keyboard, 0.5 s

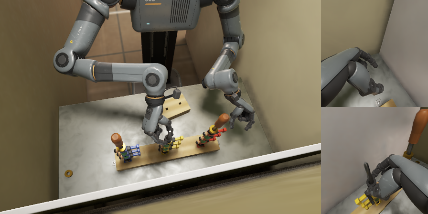R 48 677 183, 54 77 -34, -67 15 -73, 10, tips 18 26 124, 25 61 125, 6 45 64, -14 43 56. L 370 782 267, -9 73 -67, -99 -14 -2, 29, tips 17 -15 123, 26 -78 125, 6 -43 75, -13 -40 66. Camera 949, 4 91 41, 100 -4 0

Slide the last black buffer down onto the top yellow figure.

R> f12 w1 x10 thumb -4 -18 4 index 1 15 6
